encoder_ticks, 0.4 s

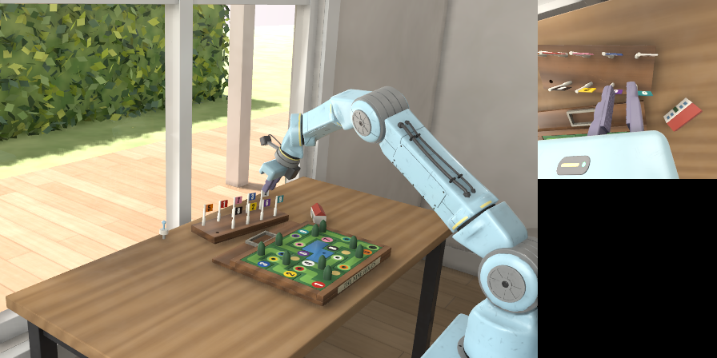R joints 8 52 -21 67 26 50 123, 757 -198 884, 46 3 -89, 4 -100 -1, 18. Torso joints 424. Base. Camera -131 1047 1407, 56 -77 -31, -80 -60 5
2141,2635,1809,2808,2345,2622,3442,18,424,0,0,2048

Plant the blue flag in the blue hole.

2075,2741,1704,2638,2245,2792,3624,18,424,0,0,2048
